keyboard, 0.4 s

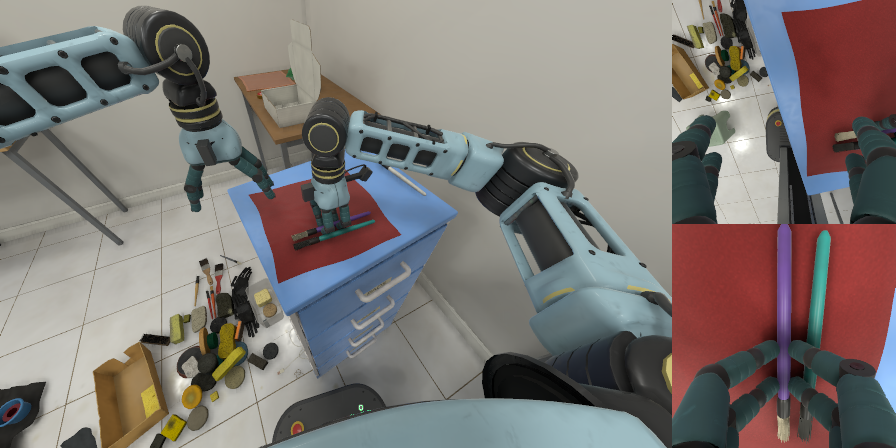R -13 381 334, 0 100 -1, 43 -1 -90, 6, tips 19 -11 130, 19 11 131, -19 11 131, -19 -12 130. L -193 281 324, 0 100 0, 97 0 26, 112, tips 19 66 131, 19 -66 131, -19 -66 131, -19 66 131. Base. Head -15 49. Camera 1348, 0 75 66, 100 0 0

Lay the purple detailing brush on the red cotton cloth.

R> thumb 0 -9 3 index 0 14 6 middle 0 14 5 ring 0 -13 5
